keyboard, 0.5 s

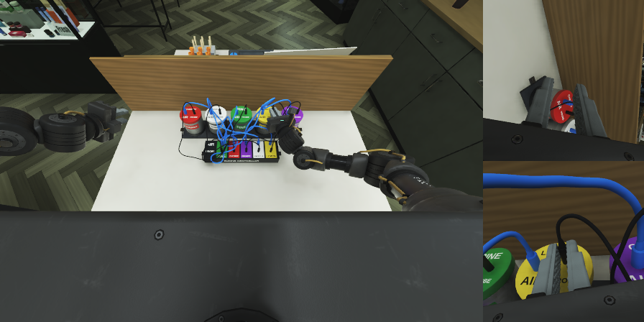R 145 552 544, -21 19 96, 98 1 21, 10. L -420 435 403, 1 59 81, 41 -74 53, 25. Base. Head 0 63. Camera 704, 0 89 46, 100 0 0

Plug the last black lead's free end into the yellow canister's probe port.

R> f8 k1 x9
